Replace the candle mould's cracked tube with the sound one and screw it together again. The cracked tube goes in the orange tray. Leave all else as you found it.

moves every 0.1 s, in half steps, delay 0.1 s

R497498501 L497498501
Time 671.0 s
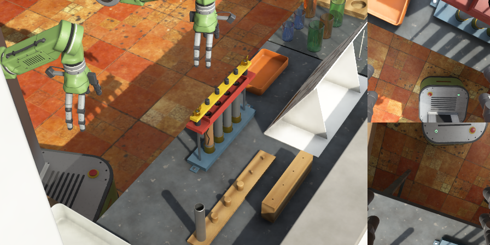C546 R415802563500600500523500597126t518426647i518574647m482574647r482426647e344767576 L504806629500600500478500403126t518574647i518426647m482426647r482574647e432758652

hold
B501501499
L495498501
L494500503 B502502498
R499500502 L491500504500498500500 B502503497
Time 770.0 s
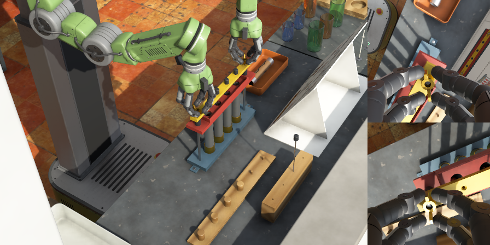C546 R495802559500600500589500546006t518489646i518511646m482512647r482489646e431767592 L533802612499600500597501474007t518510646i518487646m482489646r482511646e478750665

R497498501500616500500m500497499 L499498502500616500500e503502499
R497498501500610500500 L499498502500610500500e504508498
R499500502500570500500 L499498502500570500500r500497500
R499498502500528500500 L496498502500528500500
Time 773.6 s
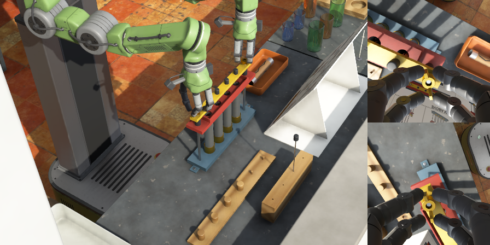C546 R495801559500600500459500591009t518487647i518512646m482514647r482488647e428758593 L532801612500600499530501595009t518512646i518487647m482488646r482513647e479762663

R499500502500616500500 L499498502500616500500
R499498502500616500500t500502499m500497499 L499498502500616500500r500498500
R497498501498616499500 L499500502498616499500i500503499
R497498501498616499500m500497499 L497500501498616499500
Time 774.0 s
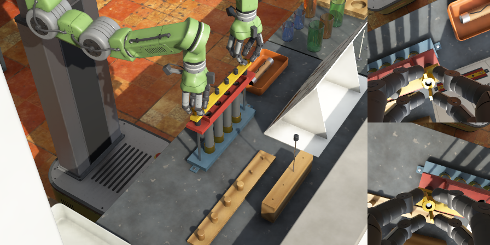C546 R495801559500600500540500592009t518487647i518512646m482513647r482488647e430763592 L533801612499600500591501541009t518512646i518486647m482488646r482513647e479758664

R499498502500616500500t500502499 L497498501498616499500r500497499
R500498500500616500500t500502499m500496499 L497498501500616500500
R497500501500616500500 L499500502501616498500i500503499
R497498501500614500500t500503499 L499498502499616497500
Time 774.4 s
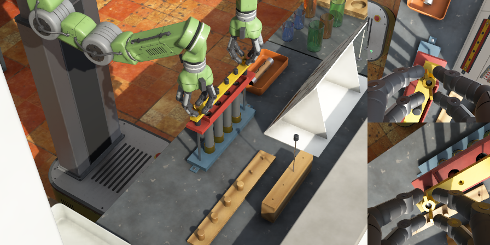C546 R495801559500600500595500532009t518487646i518512646m482513647r482488647e431767592 L532801612499600500592501460009t518512646i518487647m482488646r482513647e478754664

R497498501500614500500 L496498502498614499500r500497499
R499498502500584500500t500502500 L498498503500582500500i500503499e503496499
R499498502500538500500 L499498502500538500500
Re489462507
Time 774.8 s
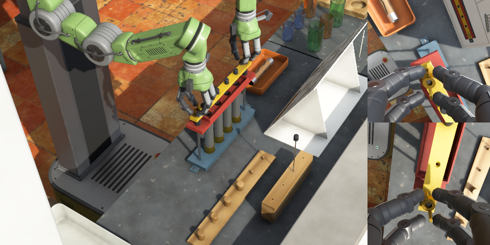C546 R495801559499600500591501458008t518488646i518512646m482512647r482488647e431766592 L532801612500600500540500409008t518512646i518488646m482488646r482513647e477751665

Re487462506
Lr500497498
Li500502500
hold
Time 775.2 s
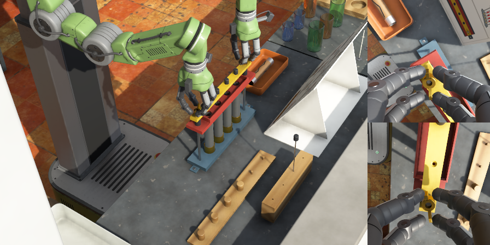C546 R495801559499600500590501455008t518488647i518512646m482511646r482488647e431766592 L533801612500600500537500407007t518512646i518488646m482488646r482512647e478752665

Rm500499499 Lr500497499
R496486502 L497484501
R496468502498500499500m500499500 L497466501
R499466502498468499500m500499500 L499466502500468500500i500501499
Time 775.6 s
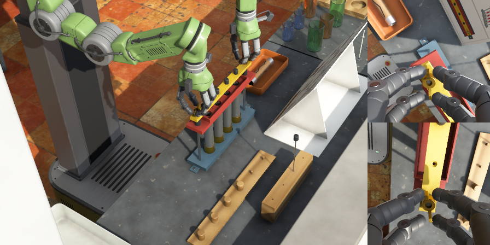C546 R495801559499600500590501456008t518488647i518512646m482512646r482488647e431766592 L533801612500600500537500407007t518512646i518489647m482488646r482512646e478751665

R499482502500422500500t500499500m500500501 L498484503500422500500i500499499r500501500
R497496501500394500500m500501500 L499498502502392501500i500498500r500502501
R498500499500386500500m500501500 L497500501502386501500
R500500500500384500500 L498498499500384500500
